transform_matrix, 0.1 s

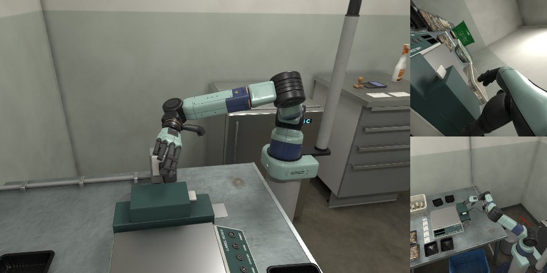R 601 385 993, 38 52 -76, -13 85 51, 95, tips 15 -8 124, 24 103 125, 6 102 125, -10 40 66, -21 39 60. Camera 620 1098 1469, -17 -88 -45, -98 18 2
matrix: -0.915 -0.131 0.383 0.601 0.097 0.847 0.522 0.385 -0.393 0.514 -0.762 0.993; gripper: 0.095; thumb: 0.015 -0.008 0.124; index: 0.024 0.103 0.125; middle: 0.006 0.102 0.125; ring: -0.010 0.040 0.066; little: -0.021 0.039 0.060

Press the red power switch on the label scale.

matrix: -0.863 -0.272 0.427 0.584 -0.015 0.857 0.515 0.383 -0.506 0.438 -0.743 0.964; gripper: 0.096; index: 0.024 0.102 0.125
